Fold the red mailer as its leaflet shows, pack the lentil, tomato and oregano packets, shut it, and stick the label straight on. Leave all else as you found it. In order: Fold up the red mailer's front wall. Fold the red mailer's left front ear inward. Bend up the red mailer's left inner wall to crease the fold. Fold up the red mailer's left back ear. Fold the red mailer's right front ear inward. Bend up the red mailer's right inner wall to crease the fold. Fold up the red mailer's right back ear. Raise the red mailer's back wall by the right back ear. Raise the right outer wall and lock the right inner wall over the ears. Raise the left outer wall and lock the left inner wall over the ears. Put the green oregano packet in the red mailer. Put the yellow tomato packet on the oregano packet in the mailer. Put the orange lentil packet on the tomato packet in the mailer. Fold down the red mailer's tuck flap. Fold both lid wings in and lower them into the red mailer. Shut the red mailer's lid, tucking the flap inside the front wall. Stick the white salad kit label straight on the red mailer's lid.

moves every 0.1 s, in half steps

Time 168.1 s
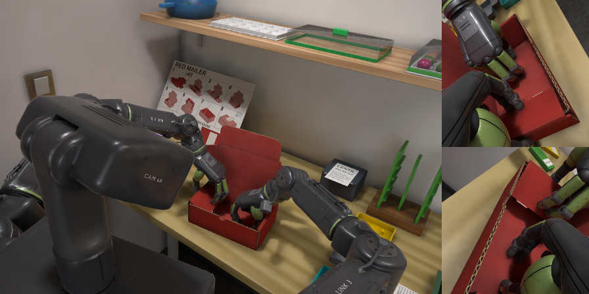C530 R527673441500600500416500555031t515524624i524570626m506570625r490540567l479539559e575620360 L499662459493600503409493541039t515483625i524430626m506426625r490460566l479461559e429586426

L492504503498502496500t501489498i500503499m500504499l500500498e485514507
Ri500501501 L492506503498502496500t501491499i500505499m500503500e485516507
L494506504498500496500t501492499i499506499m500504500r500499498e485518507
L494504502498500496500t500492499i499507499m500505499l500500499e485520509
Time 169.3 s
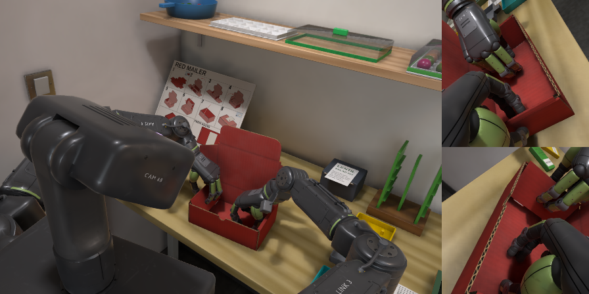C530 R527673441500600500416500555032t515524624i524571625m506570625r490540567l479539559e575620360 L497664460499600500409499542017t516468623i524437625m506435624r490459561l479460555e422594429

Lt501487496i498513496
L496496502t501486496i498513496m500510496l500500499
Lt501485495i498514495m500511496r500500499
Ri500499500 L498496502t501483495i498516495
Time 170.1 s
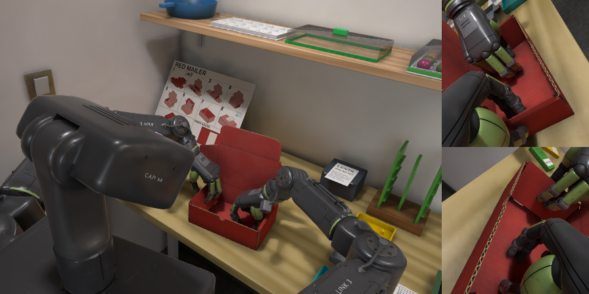C530 R527673441500600500416500555031t515524624i524570625m507570625r490540566l479539559e575620360 L497664460499600500409499542014t515467623i524438626m506437624r490458560l478460554e421595429

Rt500500501i500499500m500501500r500500499l500500501 Lt502478492i497518493m500514494l500499499
Rt500499500m500501500l500500501
Rt500496501r500500501l500500501 Lt502476490i497518492m500514493r500500499
Rt500495500
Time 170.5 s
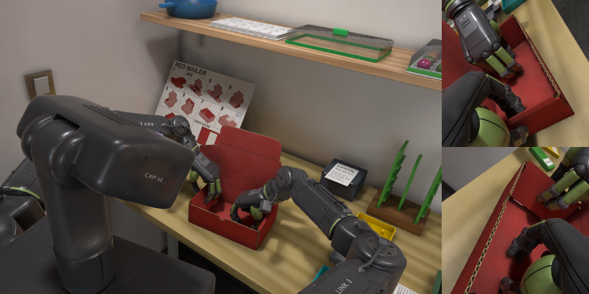C530 R526673442500600500416500555029t515527624i524570625m507570625r490540566l479539560e575620360 L497664460499600500409499542013t515467623i523439625m507437624r490458559l478459553e421595429

R507524492 Lt503475489i497520492m499515493l501500499
Rt499495501
Lt503473488i497519492m499516492r500499499
L498496500498500496500t503474489r500499498l500500499
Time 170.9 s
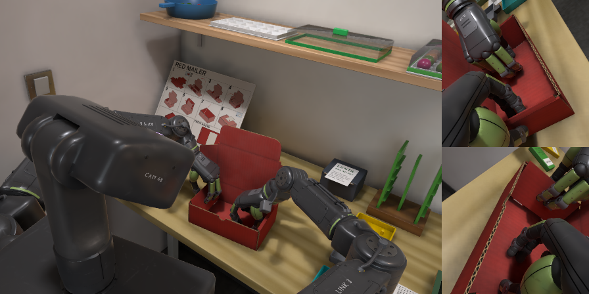C530 R527673441500600500416501555031t515524624i524570625m507570625r490540566l478539560e575620360 L497664460500600500409500542013t516466623i524439625m507438624r490458558l479459553e421595429

Ri499499501 L496496502497500490500t502479492i497516494m498513494
L494498502493500483500t501483494i498515494m498511495l500499499
L494502502490500477500t501486495i498514495m498509496l500499499
Rt500497500 L492506503486502473500t501489496i497513495m500508496r500499499
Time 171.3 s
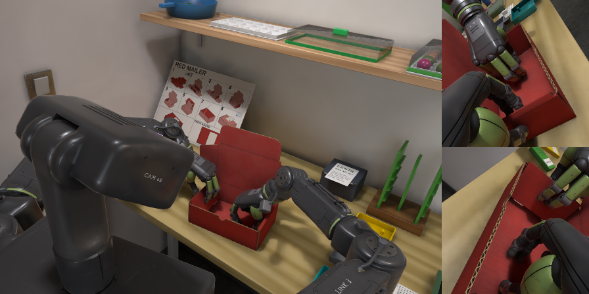C530 R526673441500600500416501555032t515523625i523570625m507570625r490540566l478539560e575620361 L496664460514599493411515542013t515466623i524439625m506438624r490457557l478458551e416599430

L492508503486502473500t501490497
L494512504490500479500t501492498m500507497
Rt500499500 L496514502495500488500t501493499i499513496
L496516500496500494500t501494499
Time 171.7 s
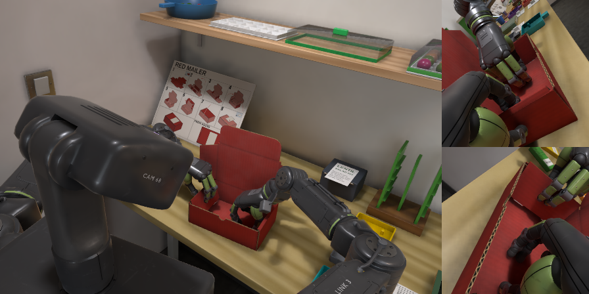C530 R526673441500600500416500555034t515521625i523570625m507570625r490540566l478539560e575620361 L496664461527595487414530541013t515466623i524438626m507437624r490457556l478458551e412606431

Rt500501500 L496518500
L498520500t501494499
L498524500
Rt500501500i500499500 L498526500i498512496
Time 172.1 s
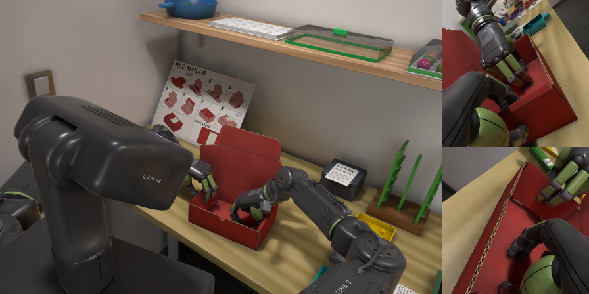C530 R526673441500600500416500555033t515522625i523570626m507570625r490540566l478539560e575620361 L496665461528595486414531541012t515466623i524440625m507438624r490457556l478458551e412608431

Rt501502500 L496528500t501490497i498508497m499504499
Ri501499500 L496532500500502502500
L496536500
L498538498
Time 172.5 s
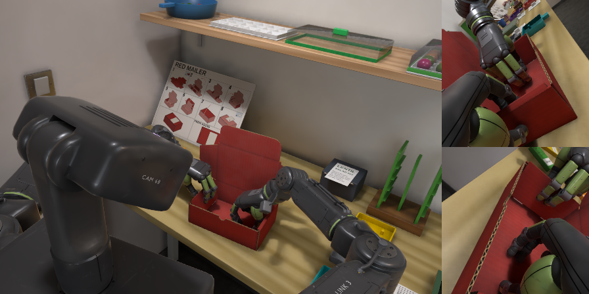C530 R527673441501600500417500555033t515523625i524571625m507570625r490540566l478539560e575620361 L496665461529595487415532542012t515466623i524439625m506438624r490456556l478458551e412608431

L498542498
Rt500502499i500498500 L498546498
L498550498
Rt500502500i500497501 L498552498
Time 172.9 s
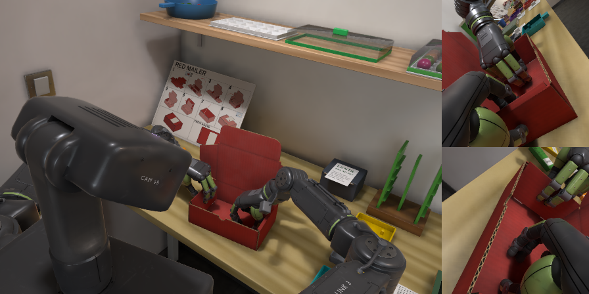C530 R527673441501600500417500555031t515525624i523571625m507570625r490540566l478539560e575620361 L496665461530595488415532542011t515465622i524440625m506438624r490456556l478458551e412608431

Rt500499500 L498554498
hold
Rt500499500i501498500
hold
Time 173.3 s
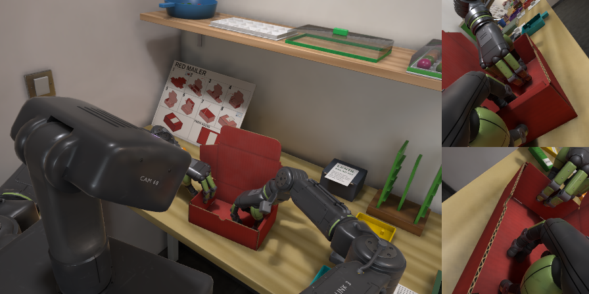C530 R526673441501600500417500555031t515524624i523570626m507570625r490540566l478539560e575620361 L496665461530595489415532543010t516465622i523441625m506439624r490455557l478458551e412609431

hold
hold
hold
Ri501497499
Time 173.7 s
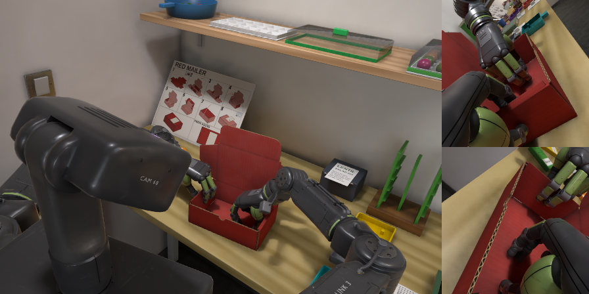C530 R526673441501600500417500555032t515524624i523570626m507570625r490540566l478539560e575620361 L496665461530595489415532543010t516465622i523441625m506439624r490455557l478458551e412608431

hold
L498552498t501485495i499509497m500506498r500502500
L498550498493498508500t503473487i497516493m500512494l501501501
Ri501497500 Lt504466482i497519491m499515492l501501500
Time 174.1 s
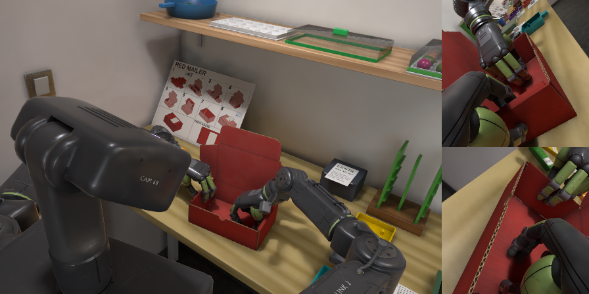C530 R526673441501600500417501555031t515524624i524570625m507570625r490540566l478539560e575620361 L496666461529595490415531543005t516463622i523444624m506442623r490455558l478458552e412608431

L498546498493500510500t505466482i496520491m499515492
L500542498493500510500i497517492r500501499
Ri501497501 L500540498493500510500i494516493l500499500
Rt500500501m500500501 Li491514493
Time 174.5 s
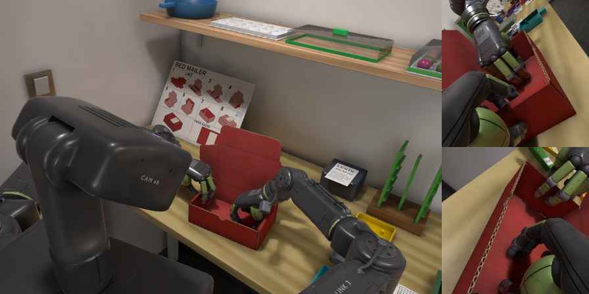C530 R527673441501600500417501555031t515524624i524570625m507570625r490540566l478539560e575620361 L496666461527596491414528543003t516462621i527445624m505443623r489455558l478458551e412607431

Li491515493
hold
Li497518492
Rt500500499i500498500
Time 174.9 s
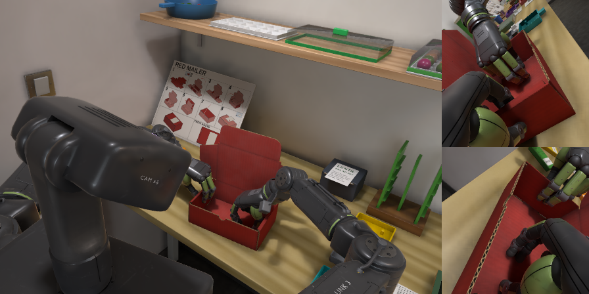C530 R526673441501600500417501555031t515524625i524569626m507570626r490540566l478539560e575620361 L496666461527596490414528543003t516462621i519444624m505443623r489455558l478458551e412607431

Rm500500499
hold
hold
Ri500498500
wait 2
Ri500499500 Lt504470485i503517492m500512494l500500499
L500542496t503477490i504513495m500509496
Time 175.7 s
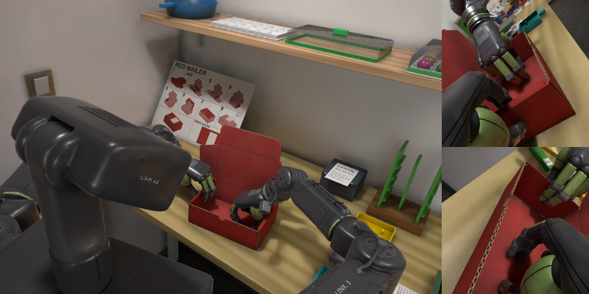C530 R526673441501600500417500555031t515524624i524569625m506570625r490540566l478539560e575620361 L496666461527596490415529543003t516462621i520444624m505443623r489455558l478458551e413607431

L500544496t502484495i503509497m500505498
Rm500500501 L500548496t501489496i500507497m500503498
L500550496t501491498i499505498m500502499
L502552496t501493498i500504498m500501499
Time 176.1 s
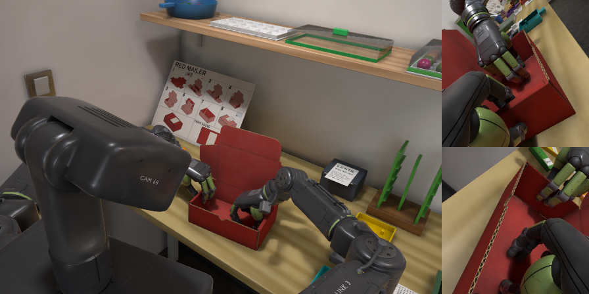C530 R526673441501600500417501555031t515524624i524570625m507570625r490540566l478539560e575620361 L496666461527596491414528543005t516463622i523444625m506442623r489455558l478458551e412607431

Lt500495499i500503499m501500500
L500548496t501495499
L500548496t500496499i499502499m500499500
Ri501499501
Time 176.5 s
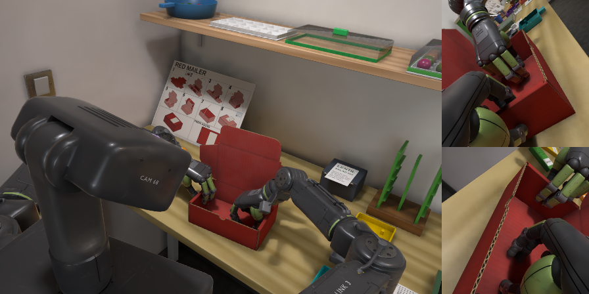C530 R526673441501600500417500555031t515524624i524570625m506570625r490540566l478539560e575620361 L496667461527596491414529543007t515465622i523445624m506441623r489455558l478458550e412608431

Lt500496499
hold
Li500501500
Lt501496500
Rt500497500i500502500m499503499 Lt500497500
R506518496i500503500 L498542496t500499500
R506508496 L498538498t500501500i500499500m500499500r500500501
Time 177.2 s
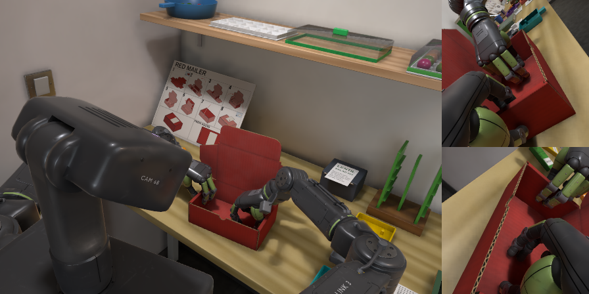C530 R527673441501600500417501555035t515522624i523571625m506572625r490540566l478539560e575620361 L496667461528596491414529543008t515466623i523445624m506441623r489455557l478458550e412608431

R506486496m500501500 L498530498t500503499i500496500m500496500
R504462498i501502501 L498520498t500504499i500494500m500494500
R504432500t500498501i500501500 L498510498t500519501i500479501m500483502r500501502l501502504
R502420498e504458498 L498498496t500530502i501469501m500473502r501503504l500501503
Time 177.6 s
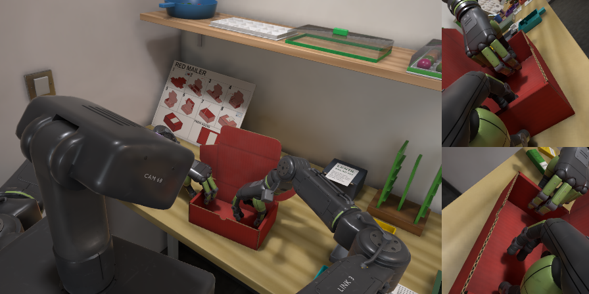C530 R528664441503600498416503555038t515521624i524573626m506573625r490540566l478539560e575616360 L496666461526596489414528543032t515477623i523431625m506430624r489455558l478459552e412607431

R502418494i500499499e506452496 L498482498t500537501i501461501m500467503r501505507l501502506
R503424484500498500500t500501500 L498464498t500527499m500470500r501504506l500501503
R511444467500496502500 L496448496t500516498m500481499r500501503l501502503
R518460453502494502500 L494440496i500494498r500500502l501501503
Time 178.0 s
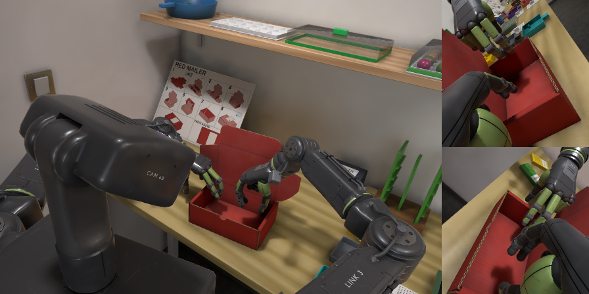C530 R529650437502600498415502553037t515521625i524572625m506573625r490540566l478539560e578608358 L495659461525596488414527542096t515510623i524398625m506396625r490460565l479461557e411603430

R523476442502492502500 L484444495502500504500
R525482440502492502500 L470448494504504506500t500501500m500499500
R525486442500492502500 L443454490505508510500e469458490
R520488445500492502500 L419462488507512515500l500499501e457456485
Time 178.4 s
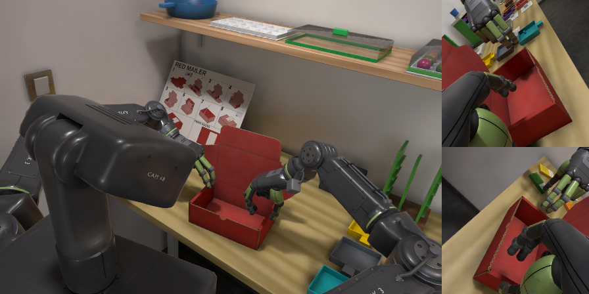C530 R535646424501600500412501548037t515521625i524572625m506573625r490540566l478539560e585608347 L486648460518598490414520546096t515512623i524395624m506394625r490460566l479461559e406595429

R516488455500494502500 L404474491509514515500
R510492469500496502500 L398490494507516515500
R503496484 L395506504505518512500
L397518510505520510500
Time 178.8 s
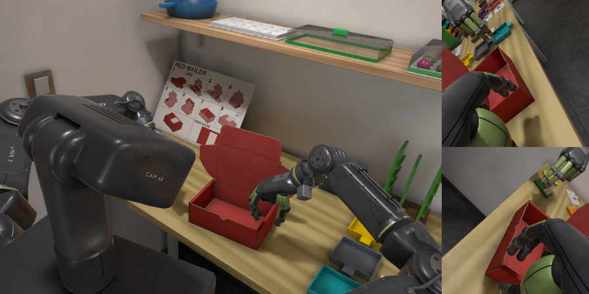C530 R537645419500600500411499546037t515521625i524572625m506573625r490540566l478539560e588608341 L464647461508600494419510558096t515512623i524395624m506394625r490460566l479461560e395591425

R500500500 L397524512505520508500
L397522512505520508500
L397520510505518508500
L403520509505518508500e479506492
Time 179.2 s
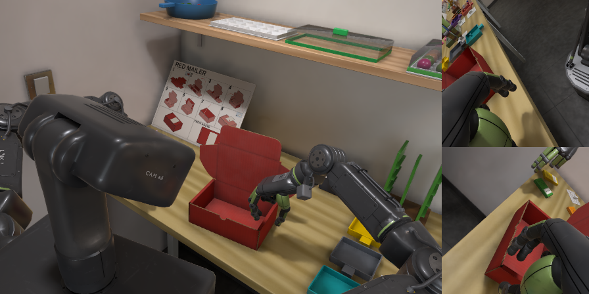C530 R537645419500600500411500546037t515521625i524572625m506573625r490540566l478539560e588608341 L441653464502600498428503569096t515512623i524395624m506394625r490460566l479461560e386593423

L423516506504514506500
L449508506504510504500
L476504502
hold
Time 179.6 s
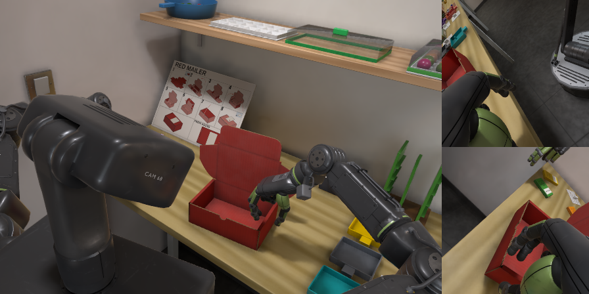C530 R537645419500600500411500546037t515521625i524572625m506573625r490540566l478539560e588609342 L431655466500600500432500573096t515512623i524395624m506394625r490460566l479461560e383594422

L500498496
hold
B501501499
B508506493
B519515482
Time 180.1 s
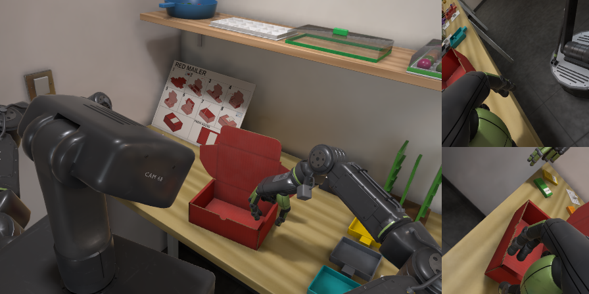C530 R537645419500600500411499547037t515521625i524572625m506573625r490540566l478539560e588609342 L432654466499600500433499574096t515512623i524395624m506394625r490460566l479461560e384594424

B529523472
B532526469
B527521476
B514511488
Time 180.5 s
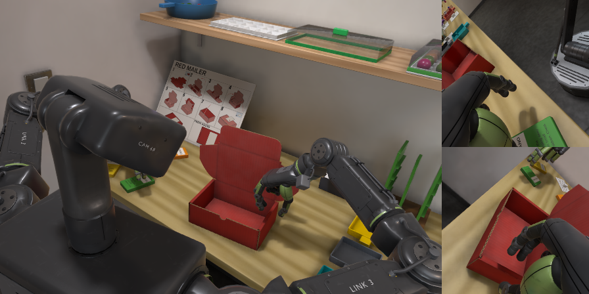C530 R541646431500600499416500554037t515521625i524572625m506573625r490540566l478539560e585609347 L440656486500600499439500579096t515512623i524395624m506394625r490460566l479461560e389594446

hold
hold
hold
hold
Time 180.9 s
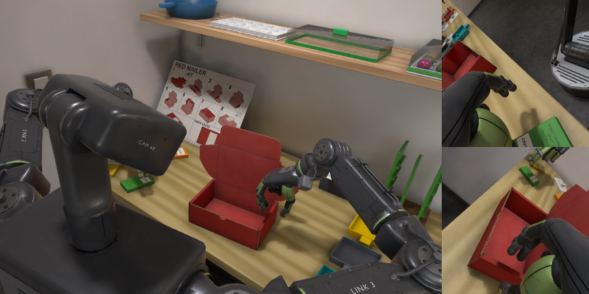C530 R542644427500600501416499554037t515521625i524572625m506573625r490540566l478539560e586608346 L441653483500600501439499579096t515512623i524395624m506394625r490460566l479461560e388593446

hold
hold
R498498498
hold
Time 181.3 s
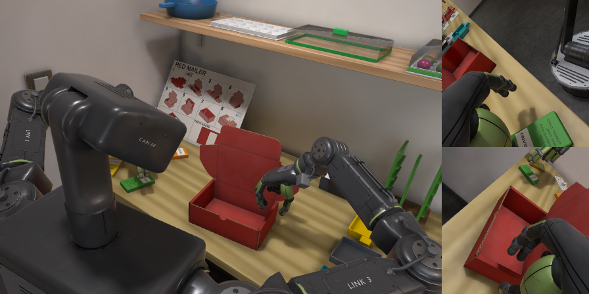C530 R541646430499600500416500554037t515521625i524572625m506573625r490540566l478539560e585609347 L441655486499600500439500579096t515512623i524395624m506394625r490460566l479461560e389594447

hold
L504492502
L507492513
L509504517500502500500
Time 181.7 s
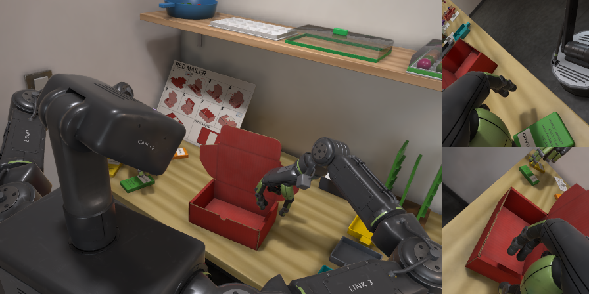C530 R541645429500600500416500554037t515521625i524572625m506573625r490540566l478539560e585609347 L442654487500600500439500579096t515512623i524395624m506394625r490460566l479461560e391594447

L505520512
L502526504
L500522498
L498512496
